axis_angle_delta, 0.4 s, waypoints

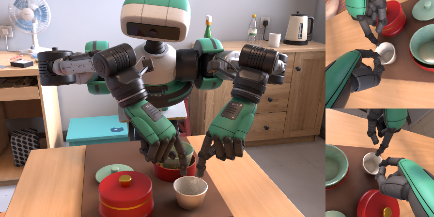R 715 -71 856, -9 -14 -99, 56 81 -17, 0, tips 33 79 94, 29 110 121, 5 40 64, -10 37 58, -22 37 54. L 712 82 848, -9 13 -99, -57 80 16, 0, tips 33 -78 95, 28 -110 122, 5 -40 64, -10 -37 59, -22 -37 54. Base. Camera 1281 -131 1194, -92 13 -36, 14 99 0

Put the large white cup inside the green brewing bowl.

right position: -0.2 0.0 -3.0; rotation: -0.65 -0.24 0.72 0.2; thumb: 0.0 0.0 0.0; index: 0.0 0.0 0.0; middle: 0.0 0.0 0.1; ring: 0.0 0.0 0.0; little: 0.1 0.0 0.1
left position: 0.0 -0.4 -2.5; rotation: -0.75 -0.66 0.04 0.3; thumb: 0.0 0.0 0.1; index: 0.0 0.0 0.0; middle: 0.0 0.0 0.0; ring: 0.0 0.0 0.1; little: 0.0 0.0 0.0
base: 0.0 0.0 0.0
